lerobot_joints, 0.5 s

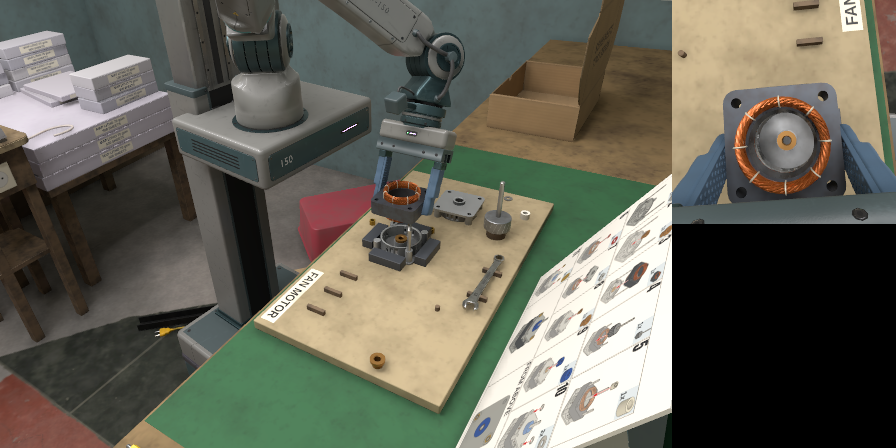R joints 51 48 64 124 -81 70 -36, 483 -107 108, 6 -44 -90, -99 -14 0, 76. Torso joints 528. Camera 890 -704 545, -57 61 -55, 75 65 -5
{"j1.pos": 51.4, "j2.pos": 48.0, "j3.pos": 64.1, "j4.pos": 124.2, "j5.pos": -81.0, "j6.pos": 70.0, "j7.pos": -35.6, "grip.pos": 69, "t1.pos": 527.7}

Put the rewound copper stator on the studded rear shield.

{"j1.pos": 47.7, "j2.pos": 52.2, "j3.pos": 58.5, "j4.pos": 124.4, "j5.pos": -86.4, "j6.pos": 68.3, "j7.pos": -30.7, "grip.pos": 59, "t1.pos": 528.1}
